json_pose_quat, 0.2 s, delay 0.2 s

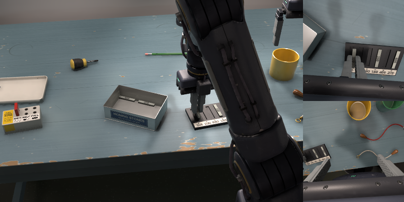R 435 38 1028, 0 0 -100, 0 -100 0, 110. L 377 300 855, 0 0 -100, 22 -98 0, 7. Camera -443 435 1557, 77 -1 -64, -3 -100 -2
{"right": {"position": [0.435, 0.038, 1.028], "rotation": [0.001, 1.000, 0.000, -0.001], "gripper": 0.110}, "left": {"position": [0.377, 0.300, 0.855], "rotation": [0.001, 0.994, 0.110, 0.001], "gripper": 0.007}}

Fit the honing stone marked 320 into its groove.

{"right": {"position": [0.435, 0.037, 1.027], "rotation": [0.000, 1.000, 0.000, -0.001]}, "left": {"position": [0.376, 0.305, 0.849], "rotation": [-0.001, 0.994, 0.109, 0.000], "gripper": 0.000}}
